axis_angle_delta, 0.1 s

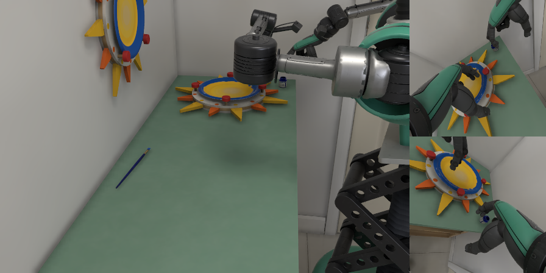R 405 -323 103, 0 0 -100, 100 -6 0, 80, tips 15 -1 124, 24 94 125, 7 95 126, -10 40 66, -21 39 60. L 488 -149 138, 1 -1 -100, -45 89 -1, 80, tips 14 1 124, 24 -94 126, 7 -95 125, -10 -40 66, -21 -39 59. Base. Camera 18 1131 603, 42 -78 -46, -89 -46 -3

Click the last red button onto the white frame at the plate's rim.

right position: 0.0 0.0 0.0; rotation: -0.98 -0.20 -0.08 0.1; thumb: 0.0 0.0 0.0; index: 0.0 0.0 0.0; middle: 0.0 0.0 0.0; ring: 0.0 0.0 -0.1; little: 0.0 0.0 -0.1
left position: -1.4 4.9 1.0; rotation: 0.43 0.89 -0.17 0.5; gripper: 8.0; thumb: 0.0 0.0 0.0; index: 0.0 0.0 0.0; middle: 0.0 0.1 0.0; ring: 0.0 0.0 0.0; little: 0.0 0.0 -0.1
base: 0.0 0.0 0.0
